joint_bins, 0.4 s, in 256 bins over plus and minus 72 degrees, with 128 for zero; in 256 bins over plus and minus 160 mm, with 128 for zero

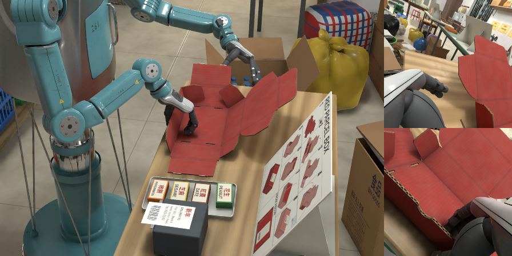R joints 14 14 -46 115 -6 -86 42, 380 -62 19, -8 0 -100, 99 10 -8, 30, tips 15 24 124, 21 68 126, 4 70 125. L joints 24 34 -18 73 99 -52 3, 520 208 69, -11 -89 -44, -99 5 14, 96, tips 14 10 123, 21 -105 125, 4 -106 125. Torso joints 327. Base. Camera 711 -1530 1020, -16 82 -55, 98 19 0

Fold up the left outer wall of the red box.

128 128 128 128 128 128 128 94 128 128 128 129 129 128 128 128 128 141 124 120 116 127 117 147 255 129 125 129 128 128 128 128 128 128 128 128 128 128
